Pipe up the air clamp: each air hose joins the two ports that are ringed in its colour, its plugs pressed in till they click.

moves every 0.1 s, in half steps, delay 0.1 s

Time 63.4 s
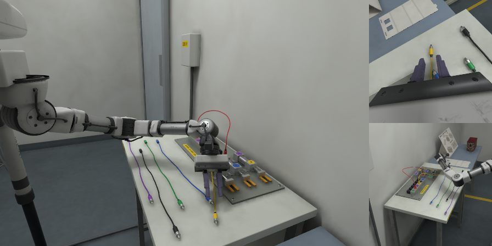C519 R530602386506571430400500492028e443574459

hold
hold
hold
hold
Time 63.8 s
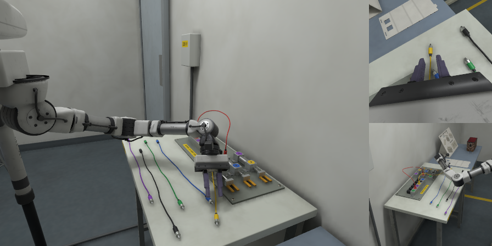C519 R530602386506571430400500492028e443574459

hold
hold
hold
hold
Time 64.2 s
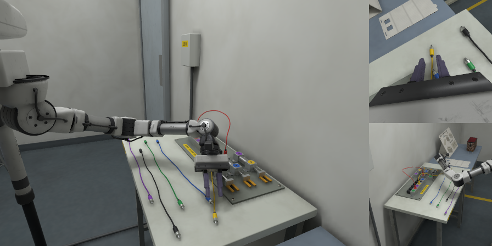C519 R530602386506571430400500492028e443574459

hold
hold
hold
hold
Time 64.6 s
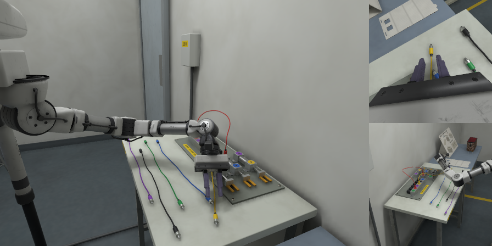C519 R530602386506571430400500492028e443574459

hold
hold
hold
hold
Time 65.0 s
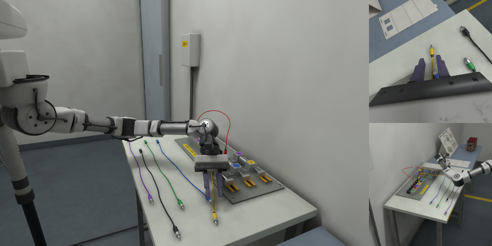C519 R530602386506571430400500492028e443574459

hold
hold
hold
hold
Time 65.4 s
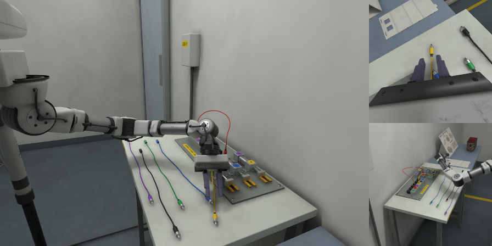C519 R530602386506571430400500492028e443574459

hold
hold
hold
hold
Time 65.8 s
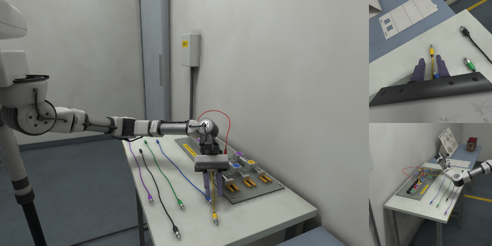C519 R530602386506571430400500492028e443574459

hold
hold
hold
hold
